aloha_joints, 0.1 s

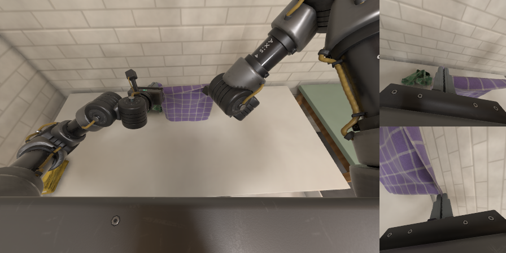R joints 114 -1 -136 128 -83 -64 140, 580 -122 1140, 91 11 -41, 41 2 91, 2. L joints 46 32 -53 133 -37 -89 97, 566 142 1139, 93 -9 -34, -8 -100 3, 1. Torso joints 845. Base. Head 0 57. Camera 120 0 1527, 54 0 -84, 0 -100 0
[0.802, 0.555, -0.929, 2.315, -0.647, -1.554, 1.686, 0.01, 1.982, -0.011, -2.366, 2.240, -1.454, -1.109, 2.445, 0.02, 0.845, 0.000, 0.000, 0.000, 0.002, 0.999]

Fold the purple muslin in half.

[0.805, 0.553, -0.931, 2.312, -0.651, -1.556, 1.691, 0.00, 1.981, -0.015, -2.369, 2.241, -1.459, -1.110, 2.454, 0.00, 0.845, 0.000, 0.000, 0.001, 0.002, 0.999]
